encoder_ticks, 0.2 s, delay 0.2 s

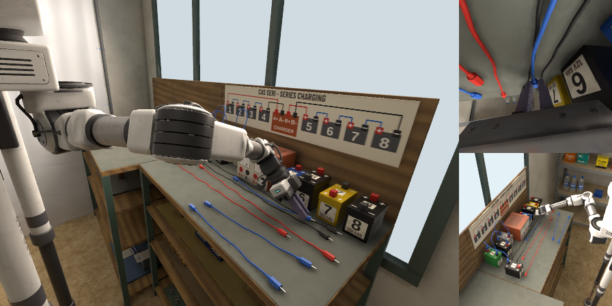R joints 71 98 -109 100 51 -78 -73, 763 -348 31, 26 -63 -73, 92 38 0, 13. Torso joints 658. Base. Camera 236 -636 410, 59 74 -33, 79 -61 4
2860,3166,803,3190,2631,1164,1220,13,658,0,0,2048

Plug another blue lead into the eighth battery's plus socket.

2880,3178,889,3127,2809,1083,1207,0,658,0,0,2048
